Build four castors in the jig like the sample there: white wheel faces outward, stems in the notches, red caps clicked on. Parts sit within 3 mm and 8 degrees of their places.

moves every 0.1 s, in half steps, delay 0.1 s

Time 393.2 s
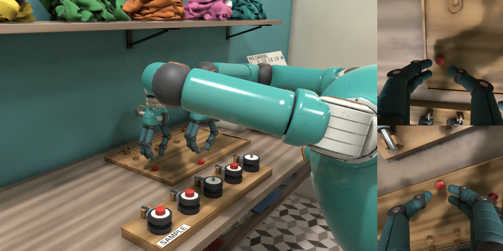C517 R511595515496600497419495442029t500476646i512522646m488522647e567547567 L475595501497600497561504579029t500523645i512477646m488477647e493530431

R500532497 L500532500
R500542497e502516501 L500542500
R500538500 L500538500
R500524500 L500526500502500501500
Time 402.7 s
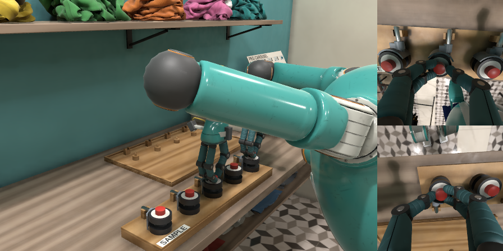C517 R548592496497600497437496423012t500485645i512513646m488514646e569545569 L517592457497600497561504579016t500519645i512486646m488487646e495520388

Li500508497
hold
hold
hold
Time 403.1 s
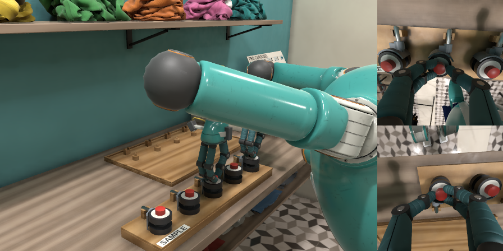C517 R548592496497600497437496423012t500484645i512513646m488513646e569545569 L517592457497600498561504579015t500519646i512486646m488487646e495520388

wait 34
L500498500
R500496500 L500496500
L500494500
hold
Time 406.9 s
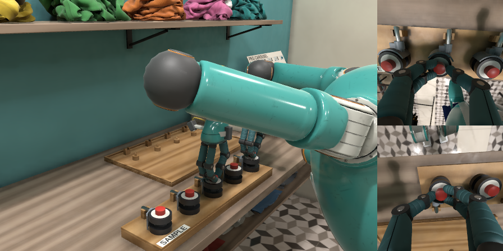C517 R548591496497600497437496423012t500484645i512513646m488513646e569545569 L517591457497600498561504579015t500519646i512486646m488487646e495520388

R500498500 L498498499
hold
hold
hold
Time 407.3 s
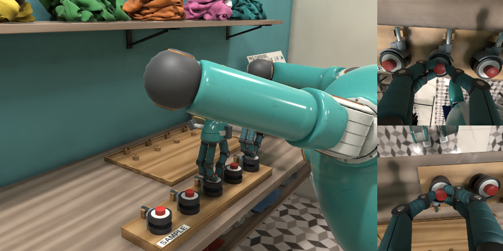C517 R548591496497600497437496423012t500484645i512513646m488513646e569545569 L517591457497600498561504579015t500519646i512486646m488487646e495520388

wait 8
R498496499 L500504500
R498488499 L500506500
R500484500
R500484500
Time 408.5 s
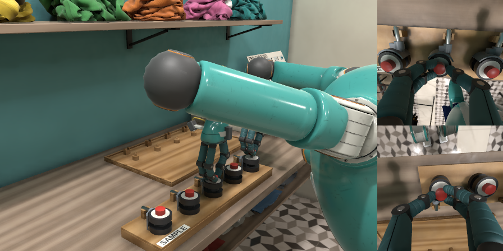C517 R548590496497600497437496423012t500484645i512513646m488513646e569544568 L517591457497600498561504579015t500519646i512486646m488487646e495520388

R500490500
hold
hold
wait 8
R500506497503500500500
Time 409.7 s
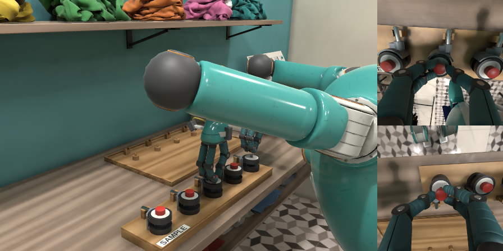C517 R548588496497600497437496423012t500484645i512513646m488513646e569543568 L517592457497600498561504579015t500519646i512486646m488487646e495520388

R498514496504500498500
R498514496504500498500
R500512500
R500510500
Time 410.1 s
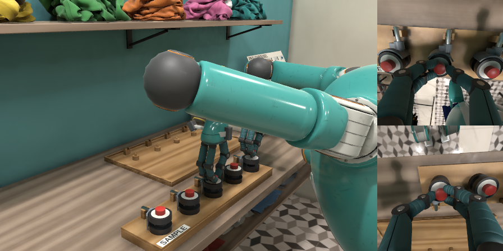C517 R547590496498600500436498423012t500484645i512513646m488513646e567544567 L517592457497600498561504579015t500519646i512486646m488487646e495520388

R500510500
R500506500
hold
hold
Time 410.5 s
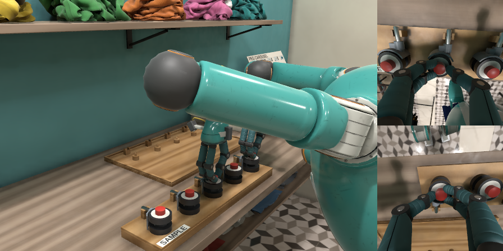C517 R548592496498600500436498423012t500484645i512513646m488513646e567545567 L517592457497600498561504579015t500519646i512486646m488487646e494520388

hold
Rt500508497i500495498m500494498
Rt500502500i500499500m500498500
Rt500499500i500501500m500501500
Rt500498500i500502500m500502500
Rt500497500i500503500m500504500
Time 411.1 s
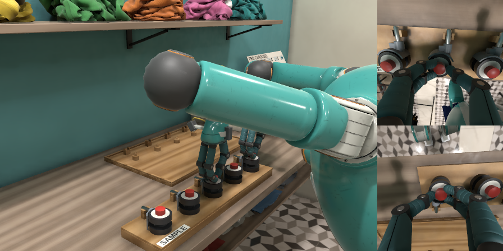C517 R548592496498600500436498423014t500483645i512514646m488514647e567545567 L517592457497600498561504579015t500519646i512486646m488487646e495520388

Rt500495500i500506500m500506500
Rt500495500i500506500m500506500
Rt500497500
hold
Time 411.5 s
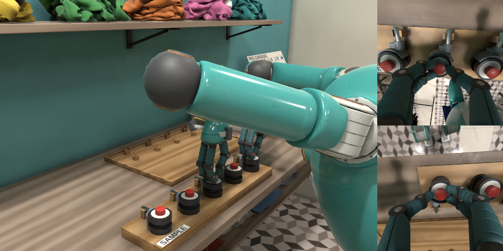C517 R548592496498600500436498423024t500478645i512520646m488520647e567545567 L517592457497600498561504579015t500519646i512486646m488487646e495520388

hold
R500496500
R502478501496500502500
R504468508494500501500
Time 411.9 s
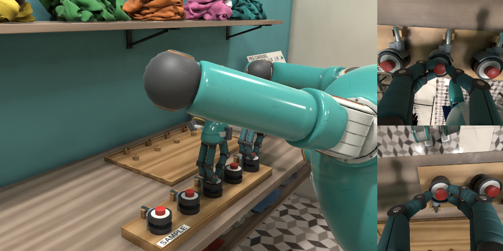C517 R548591496498600499436498423027t500477645i512522646m488522647e567544567 L517592457497600498561504579015t500519646i512486646m488487646e494520388

R514482521
R520500526e529494528
R515514517
R505520506500500500500
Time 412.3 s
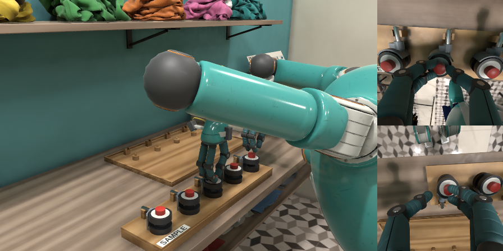C517 R551588500497600497436496423027t500477645i512522646m488522647e572542571 L517592457497600498561504579015t500519646i512486646m488487646e494520388

R500526500
R500532500
R502532501i500503502m500503502
R505532504i500505504m500505503
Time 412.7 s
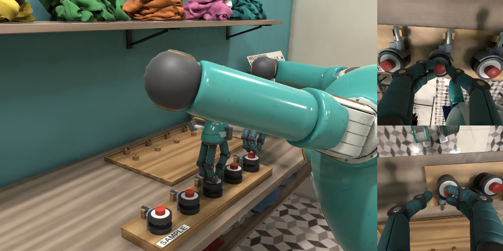C517 R550590499495600496437493423024t500477645i512518643m488518644e573544573 L517592456497600498561504579015t500519646i512486646m488487646e494520388

R504532505i500506505m500506504
R504524505i500507505m500507505
R504498505i500508506m500508505
R500480500i500509505m500509505
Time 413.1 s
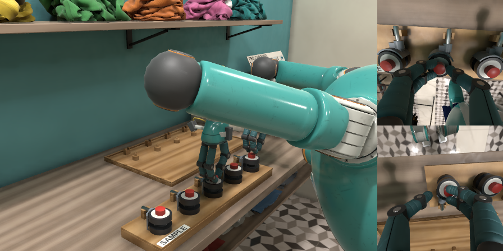C517 R551589500495600495437493423025t500477645i512519645m488519645e574544573 L517592457497600498561504579015t500519646i512486646m488487646e494520388

R487482485i500506503 L498500499
R481492475i500499499m500499499
R485508481i500496498m500496498
R493520489
